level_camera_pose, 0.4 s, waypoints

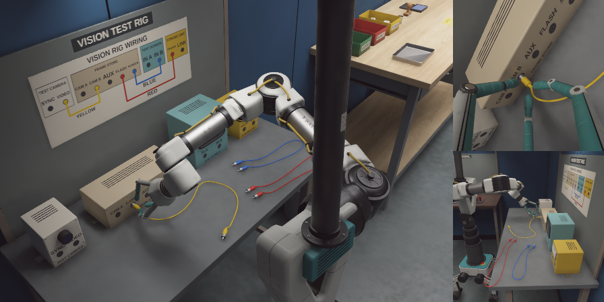R -287 942 965, -53 74 42, 58 68 -45, 26, tips 0 -26 200, 14 8 199, -14 8 200. Base. Camera 1010, -1 60 80, 100 2 0
R428735491447574542558568455026t500500500i500500500m500500500 B500500500

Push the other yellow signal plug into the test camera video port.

R442732489433573513572568487026m499500500
